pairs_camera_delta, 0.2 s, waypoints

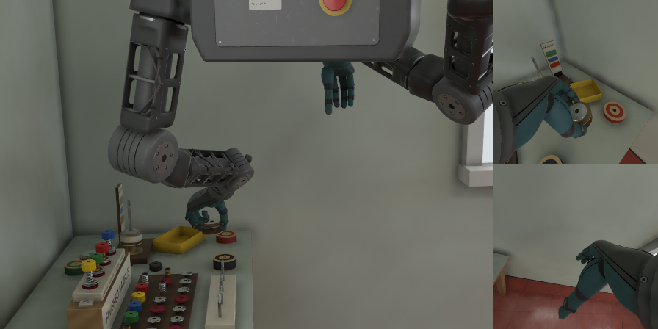R 207 -138 1640, 3 98 22, 33 -21 92, 96, tips 15 -12 123, 21 106 124, 4 106 125, -13 107 122. L -89 151 1726, 17 80 57, 93 5 -35, 42, tips 15 -16 124, 24 -76 125, 6 -71 125, -10 -42 57. Base. Camera 591, -3 -98 -21

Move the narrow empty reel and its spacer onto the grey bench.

R: position x=+0 y=+0 z=+0 | L: position x=+9 y=+19 z=+4 rotation rx=+0.0 ry=+0.1 rz=-0.1 grip=-15 thumb thumb_x=+0 thumb_y=-6 thumb_z=-1 index index_x=-1 index_y=+5 index_z=-1 middle middle_x=+0 middle_y=+2 middle_z=+0 ring ring_x=+0 ring_y=+0 ring_z=+0 | base forward=+0 left=+0 turn_left=+0.0
